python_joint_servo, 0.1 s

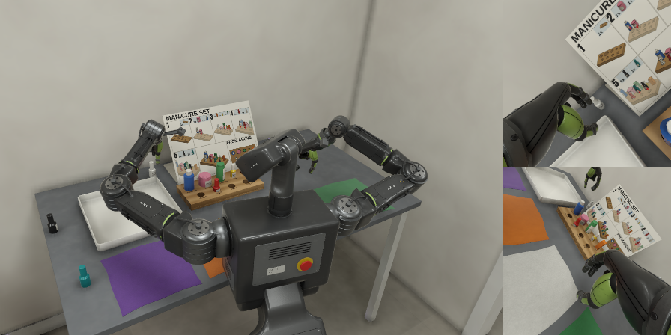R joints 108 76 -81 117 107 -75 0, 400 -262 181, -2 0 -100, 71 71 -1, 38, tips 15 20 124, 24 73 125, 6 73 125, -10 41 65, -21 39 59. L joints 94 41 -78 74 63 -68 36, 671 259 154, 14 1 -99, -99 -1 -14, 40, tips 15 -19 125, 24 -74 125, 7 -74 126, -10 -40 66, -21 -39 59. Torso joints 276. Base. Camera -775 376 967, 81 -29 -51, -31 -95 5
right.servo_j([1.877, 1.324, -1.409, 2.037, 1.875, -1.309, -0.008])
right.gripper.move(0.038)
right.move_thumb(0.015, 0.020, 0.124)
right.move_index(0.024, 0.073, 0.125)
right.move_middle(0.006, 0.073, 0.125)
right.move_ring(-0.010, 0.041, 0.065)
right.move_little(-0.021, 0.039, 0.059)
left.servo_j([1.647, 0.713, -1.364, 1.296, 1.108, -1.181, 0.620])
left.gripper.move(0.040)
left.move_thumb(0.015, -0.019, 0.125)
left.move_index(0.024, -0.074, 0.125)
left.move_middle(0.007, -0.074, 0.126)
left.move_ring(-0.010, -0.040, 0.066)
left.move_little(-0.021, -0.039, 0.059)
torso.move(0.276)
base.move(0.000, 0.000, 0.000)

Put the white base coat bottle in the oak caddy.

right.servo_j([1.878, 1.324, -1.409, 2.036, 1.876, -1.309, -0.009])
right.move_thumb(0.015, 0.019, 0.124)
left.servo_j([1.661, 0.600, -1.410, 1.069, 1.069, -1.130, 0.648])
left.move_ring(-0.010, -0.040, 0.065)
left.move_little(-0.021, -0.039, 0.060)
